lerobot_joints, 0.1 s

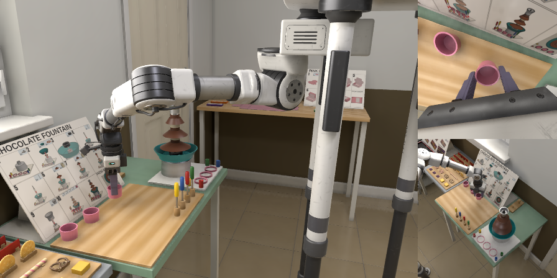R joints -48 96 114 97 87 65 -77, 757 35 78, 1 0 -100, 50 -87 0, 48. Torso joints 673. Base. Camera 176 947 562, 26 -92 -29, -96 -27 0
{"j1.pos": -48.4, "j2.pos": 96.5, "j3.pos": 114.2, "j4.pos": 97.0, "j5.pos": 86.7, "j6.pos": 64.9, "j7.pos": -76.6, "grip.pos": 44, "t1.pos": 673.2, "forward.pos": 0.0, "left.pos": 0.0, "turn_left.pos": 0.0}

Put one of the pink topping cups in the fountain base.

{"j1.pos": -48.4, "j2.pos": 97.1, "j3.pos": 113.9, "j4.pos": 98.8, "j5.pos": 86.6, "j6.pos": 65.1, "j7.pos": -77.3, "grip.pos": 32, "t1.pos": 673.2, "forward.pos": 0.0, "left.pos": 0.0, "turn_left.pos": 0.0}
